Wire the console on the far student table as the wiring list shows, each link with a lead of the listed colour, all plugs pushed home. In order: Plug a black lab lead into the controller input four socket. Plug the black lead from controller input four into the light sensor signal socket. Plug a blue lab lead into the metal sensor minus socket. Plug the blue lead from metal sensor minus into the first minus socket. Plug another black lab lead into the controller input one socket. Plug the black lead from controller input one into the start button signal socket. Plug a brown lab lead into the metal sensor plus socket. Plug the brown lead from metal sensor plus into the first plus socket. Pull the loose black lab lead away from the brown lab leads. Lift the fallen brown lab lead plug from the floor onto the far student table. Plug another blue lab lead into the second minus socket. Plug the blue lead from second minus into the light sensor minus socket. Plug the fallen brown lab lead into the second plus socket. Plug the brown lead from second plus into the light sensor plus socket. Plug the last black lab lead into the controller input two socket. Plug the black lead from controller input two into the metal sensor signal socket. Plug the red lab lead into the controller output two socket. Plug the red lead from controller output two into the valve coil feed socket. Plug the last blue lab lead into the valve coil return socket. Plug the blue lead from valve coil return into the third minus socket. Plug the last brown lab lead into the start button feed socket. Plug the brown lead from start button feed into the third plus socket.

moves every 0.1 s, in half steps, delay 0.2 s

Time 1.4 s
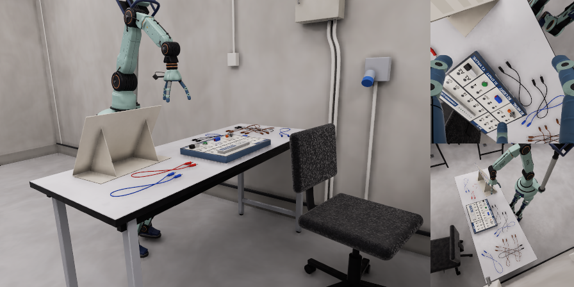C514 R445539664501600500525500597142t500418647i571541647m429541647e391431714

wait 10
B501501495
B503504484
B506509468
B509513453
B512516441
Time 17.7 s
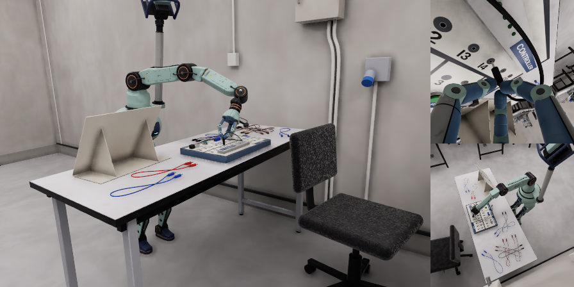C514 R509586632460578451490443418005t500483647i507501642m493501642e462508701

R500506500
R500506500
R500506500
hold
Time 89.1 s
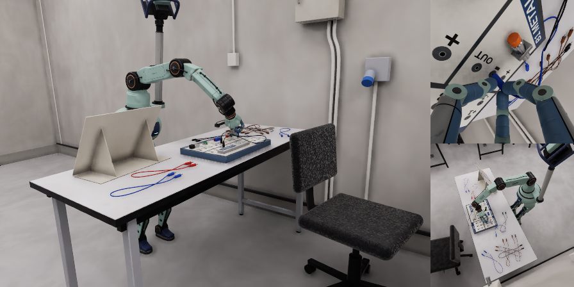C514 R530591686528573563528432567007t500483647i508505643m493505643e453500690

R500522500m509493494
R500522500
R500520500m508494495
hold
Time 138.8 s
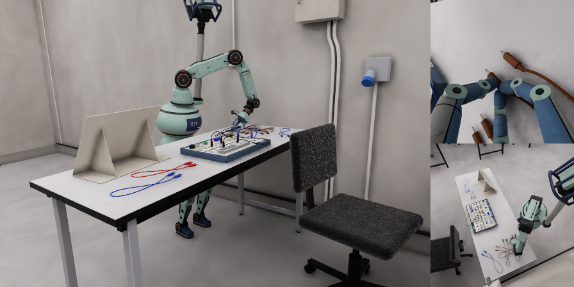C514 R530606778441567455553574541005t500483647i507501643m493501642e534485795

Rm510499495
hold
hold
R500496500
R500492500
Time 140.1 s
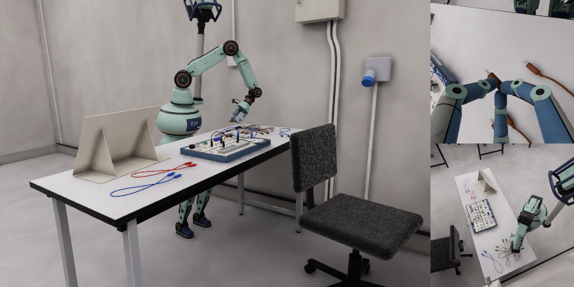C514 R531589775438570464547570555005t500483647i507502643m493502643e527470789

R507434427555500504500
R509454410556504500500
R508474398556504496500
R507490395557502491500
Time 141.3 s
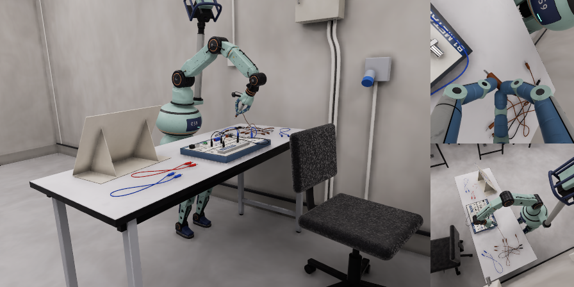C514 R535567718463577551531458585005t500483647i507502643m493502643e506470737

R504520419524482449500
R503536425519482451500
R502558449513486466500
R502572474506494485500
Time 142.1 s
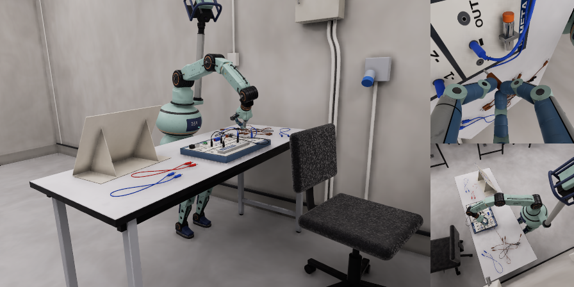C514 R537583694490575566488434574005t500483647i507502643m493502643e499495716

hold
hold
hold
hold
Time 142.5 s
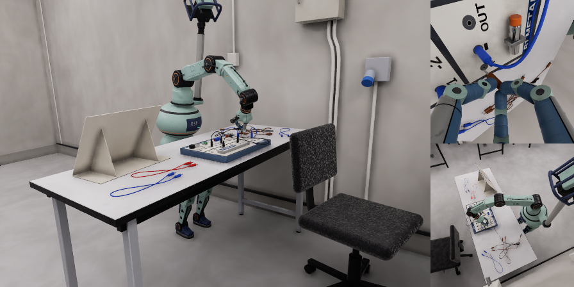C514 R537586694490575565488434574005t500483647i507502643m493502643e500497716

hold
hold
hold
hold
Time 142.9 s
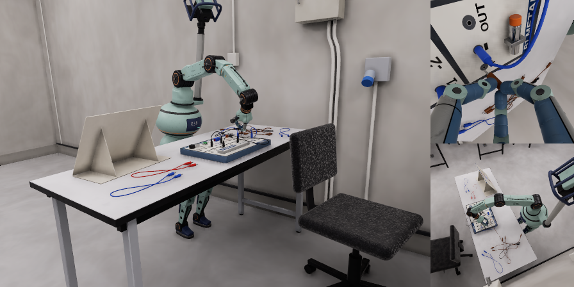C514 R537586694490575565488434574005t500483647i507502643m493502643e500497716

hold
hold
hold
hold
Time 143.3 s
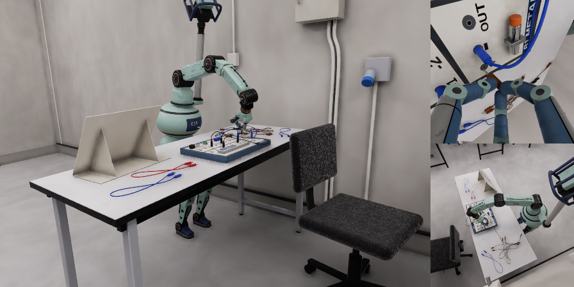C514 R537586694490575565488434574005t500483647i507502643m493502643e500497716

hold
hold
hold
hold
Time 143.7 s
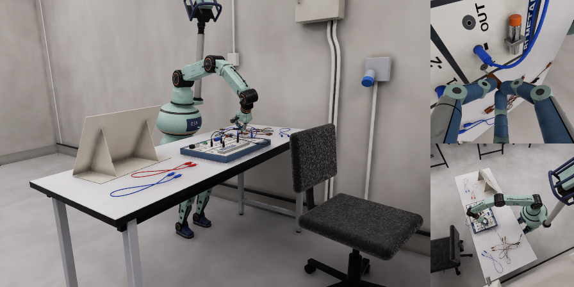C514 R537586694490575565488434574005t500483647i507502643m493502643e500497716

hold
hold
hold
hold
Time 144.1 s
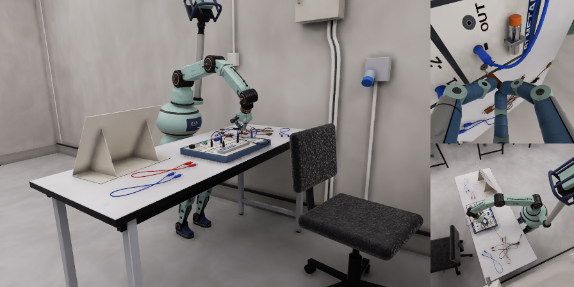C514 R537586694490575565488434574005t500483647i507502643m493502643e500497716

hold
hold
hold
hold
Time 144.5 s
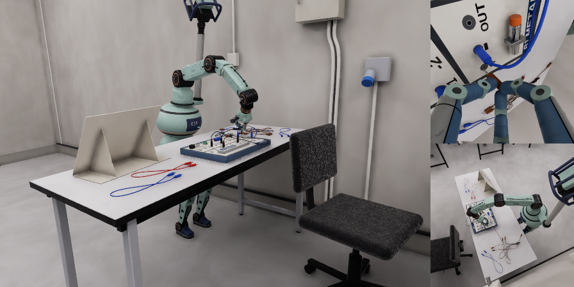C514 R537586694490575565488434574005t500483647i507502643m493502643e500497716

hold
hold
hold
hold
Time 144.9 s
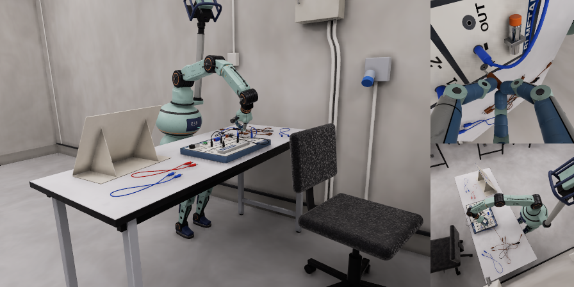C514 R537586694490575565488434574005t500483647i507502643m493502643e500497716

R501502498508500502500
R500504496517500502500
R501506494521500502500
R501506494521502502500
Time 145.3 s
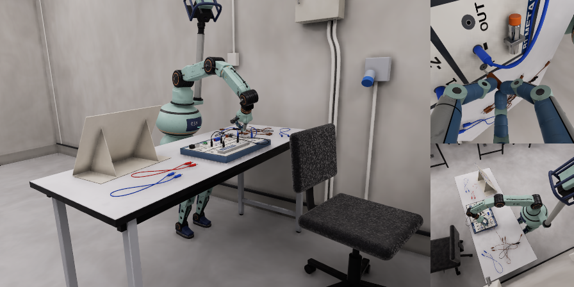C514 R537587694490573568489431572005t500483647i507502643m493502643e500499715

R500506496521502502500
R499506497520500501500
R497506501512500499500
R497506501
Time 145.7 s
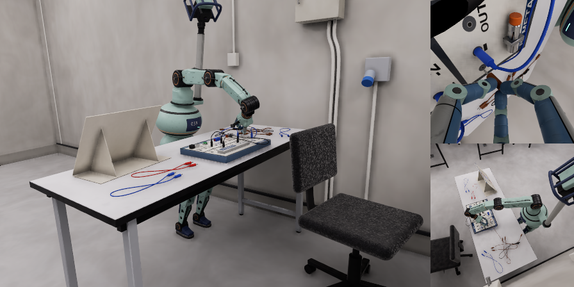C514 R537587693489561578490421560005t500483647i507502643m493502643e499517712

R499506502
R499508502502500501500
R500508500
R500506500
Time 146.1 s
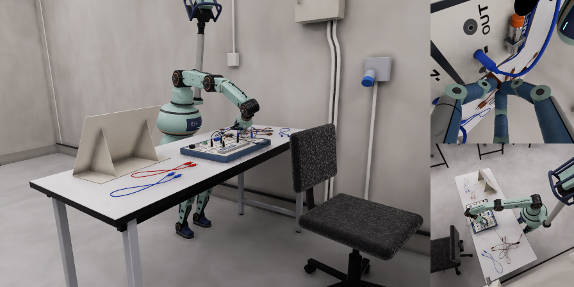C514 R536589694489559580490419558005t500483647i507502643m493502643e498524712

hold
hold
hold
hold
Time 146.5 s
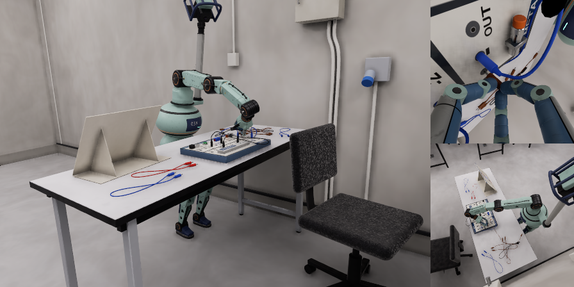C514 R536589693489558581490419557005t500483647i507502643m493502643e498527712

hold
hold
hold
hold
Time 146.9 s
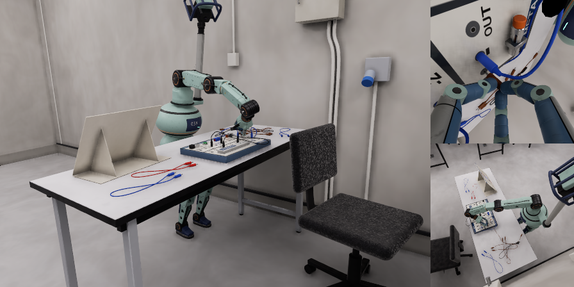C514 R536589693489558581490419557005t500483647i507502643m493502643e498527712

hold
R499492497
R501482494496500498500
R504480493484500496500
R502486496475500496500
R499496502479500498500
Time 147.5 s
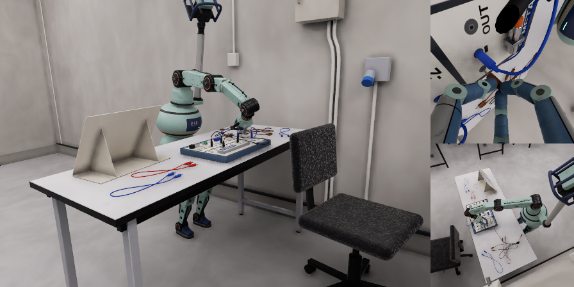C514 R537588693489559580489419558005t500483647i507502643m493502643e498524712

R499506502
R500512500
R500512500
R499510502
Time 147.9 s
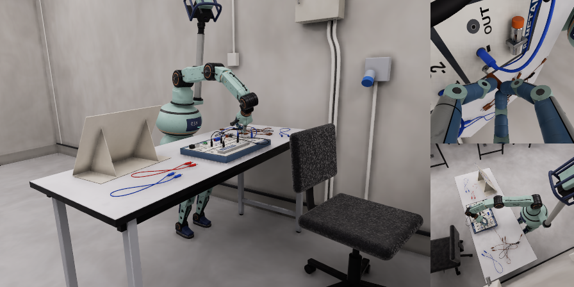C514 R537588692491569572488428568005t500483647i507502643m493502643e499508713

R499510502
hold
hold
hold
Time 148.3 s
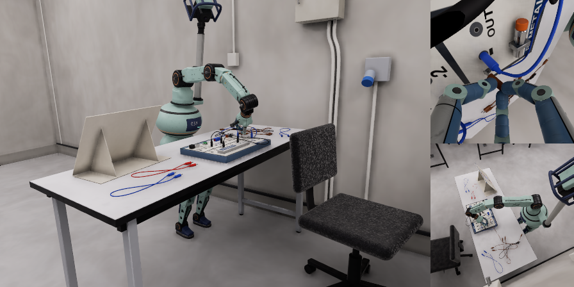C514 R537589693491569572488428568006t500483647i507504643m493504643e499509713

hold
R500506504
R499508506
hold
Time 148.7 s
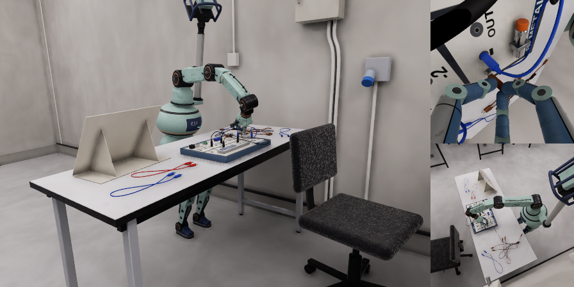C514 R537589693491569572488428568006t500483647i507504643m493505643e499509713

hold
hold
R499510502
R500512500
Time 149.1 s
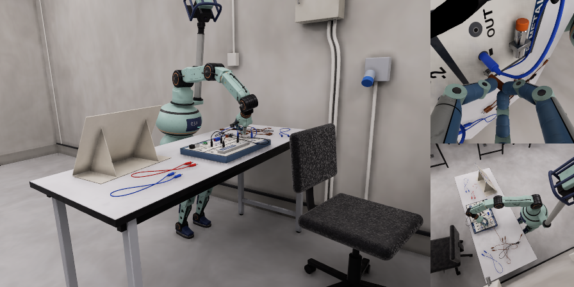C514 R537590693491569571488428568007t500484646i507505643m493505643e499508713

R500512500
hold
hold
hold
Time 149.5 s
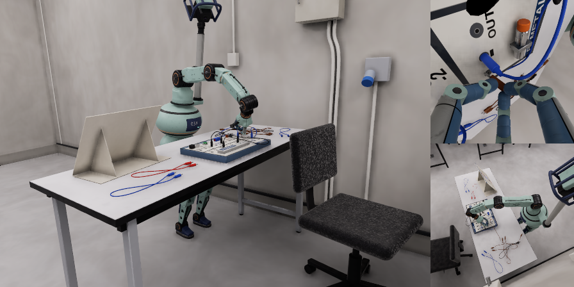C514 R537590693491569571488428568008t500484646i507507644m493507644e499509713

hold
hold
R501510503t500501500
R500512504
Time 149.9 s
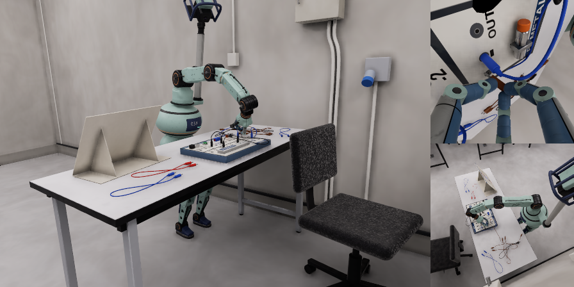C514 R536590693491569572488428568009t500484646i507507644m493508644e499509713

R500512504
hold
hold
Rt500499501
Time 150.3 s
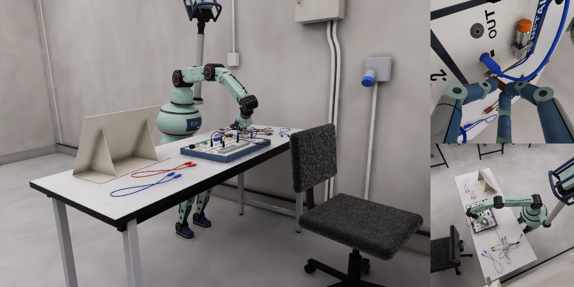C514 R537591693491570571488428569009t500485646i507509644m493509644e499508713

Ri491491493
hold
R501512503
R499516502
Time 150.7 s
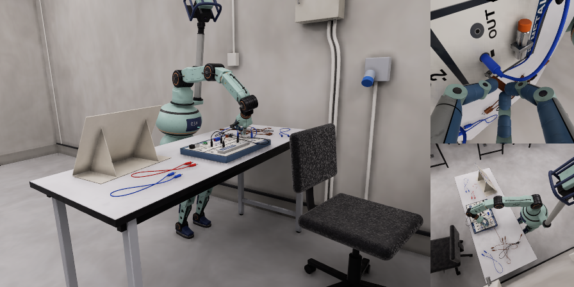C514 R537591693491570571488428569009t500485646i507509644m493509644e499508713

hold
hold
hold
hold
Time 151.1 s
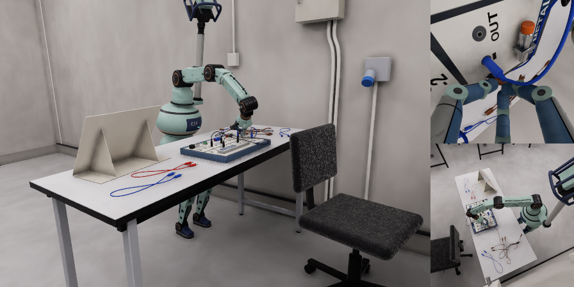C514 R536592693491569571488428569004t500485646i506504642m495505643e499510713

hold
hold
hold
hold
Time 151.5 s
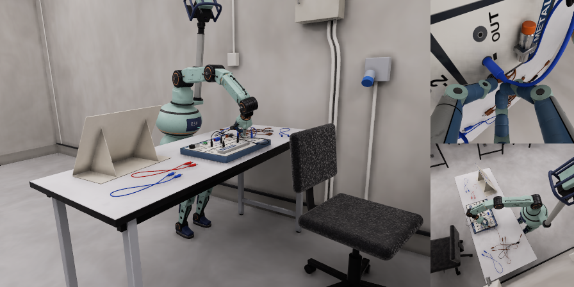C514 R536593694491569572488428568003t500484647i506501642m495502642e499510713

hold
hold
hold
hold
hold
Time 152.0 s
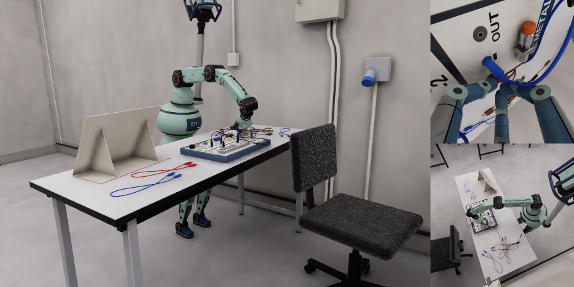C514 R536593694491569572488428568003t500484647i506501642m495502642e499510713

hold
hold
hold
hold
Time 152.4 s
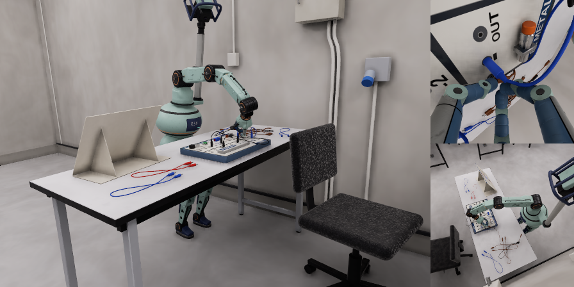C514 R536593694491569572488428568003t500484647i506501642m495502642e499510713

hold
hold
hold
hold
